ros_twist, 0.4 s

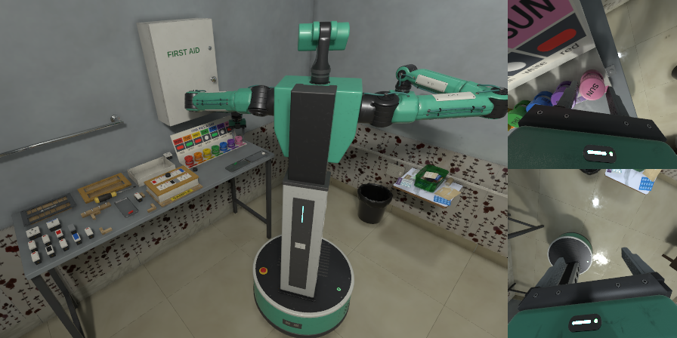R 404 -362 1076, 0 0 -100, -1 -100 0, 110. L 493 542 814, 0 -1 -100, 42 -91 1, 56. Base. Camera -1077 -101 1605, 80 28 -53, 31 -95 -3

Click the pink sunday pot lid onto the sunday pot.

right_twist: {linear: {x: 0.000, y: 0.000, z: 0.000}, angular: {x: 0.00, y: 0.00, z: 0.00}}
right_gripper: {position: 0.110}
left_twist: {linear: {x: -0.006, y: -0.010, z: 0.045}, angular: {x: 0.00, y: 0.00, z: 0.00}}
left_gripper: {position: 0.056}
cmd_vel: {linear: {x: 0.000, y: 0.000}, angular: {z: 0.000}}
